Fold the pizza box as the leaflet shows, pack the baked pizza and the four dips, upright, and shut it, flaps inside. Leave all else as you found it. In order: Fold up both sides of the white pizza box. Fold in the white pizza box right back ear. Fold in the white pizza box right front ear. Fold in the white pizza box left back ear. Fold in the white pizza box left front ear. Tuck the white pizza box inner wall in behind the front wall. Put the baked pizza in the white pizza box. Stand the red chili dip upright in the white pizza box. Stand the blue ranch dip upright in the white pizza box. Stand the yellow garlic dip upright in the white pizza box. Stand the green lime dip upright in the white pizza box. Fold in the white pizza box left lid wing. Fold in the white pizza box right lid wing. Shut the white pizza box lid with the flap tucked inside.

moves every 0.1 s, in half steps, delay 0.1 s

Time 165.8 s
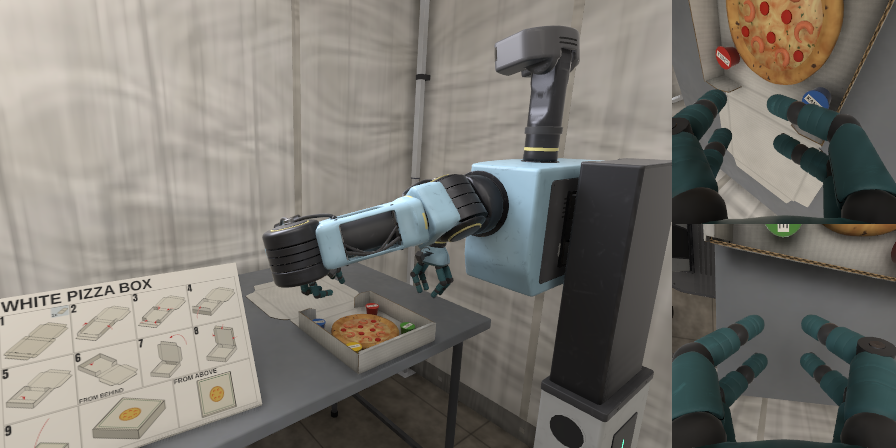C513 R572611517496600498427499569028t519477631i519521630m481522630r481477630e646573536 L494603491536584542442555440033t518495624i519446632m481444632r481498623e485546396

Li500497500m500498500r500498499
Ri500506501 L502498498500500496500i500497500m500498500
Li500497500m500498500
L504498498i500497500m500498500
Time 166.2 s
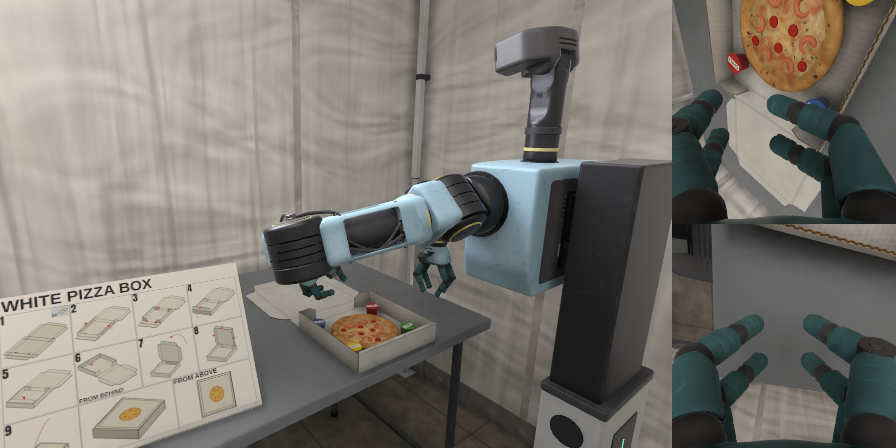C513 R574611519500600500426500568031t519476631i519523631m481523631r481477631e647570538 L495602489540581543445559440036t518495624i519443632m481442632r481496621e486543391

Li500497500m500498500
Li500497500m500498500
Li500497499m500498500
Li500496499m500497500e496488504
Le494478505
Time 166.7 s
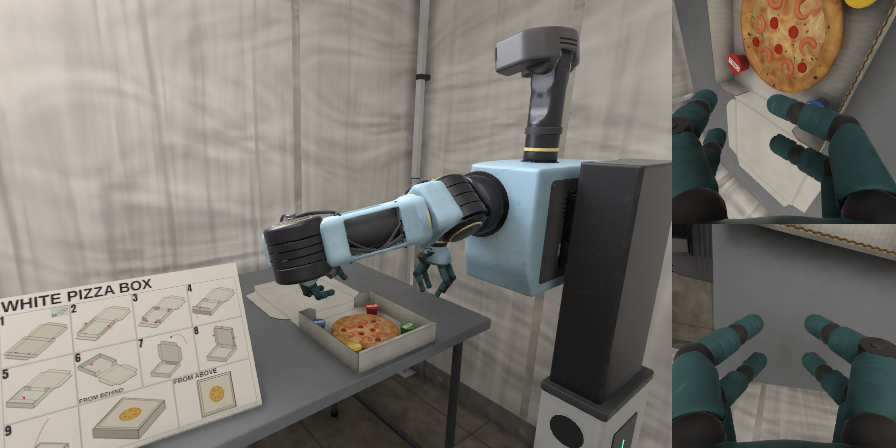C513 R574611519500600500426500568032t519476631i519524631m481524631r481477631e647570538 L495602489540581543446559440040t518495624i519439632m481439631r481496621e486543391

Lm500497499e493472509
Li500498499m500496499e493472509
Li500498499e493474511
L502498500e493474511
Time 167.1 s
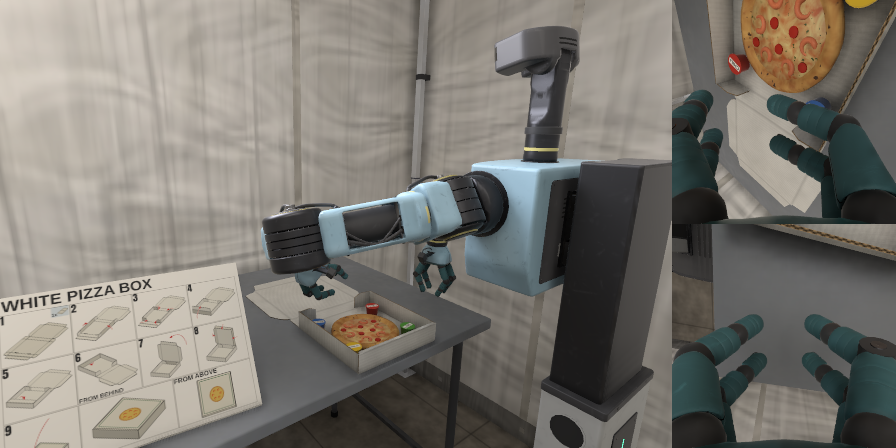C513 R574611519500600500426500568032t519476631i519524631m481524631r481477631e647570538 L495602489540581543446559440043t518495624i519436631m481436631r481496621e485539392

Li500499500m500497499e495476507
Lm500497499e495476509
Re500496502 Le495474511
Re500498502 Li500499500e495470513
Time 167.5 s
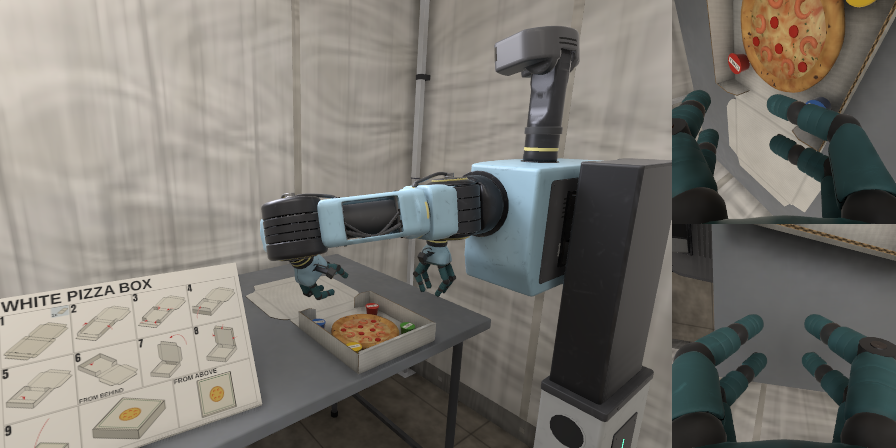C513 R574611519500600500426500568032t519476631i519524631m481524631r481477631e647570538 L495602489540581543446559440045t518495624i519434630m481432630r481496621e485535393

Re500500502 Lm500498499e495468515
Li500498500e497470514
hold
Li500498500m500499500
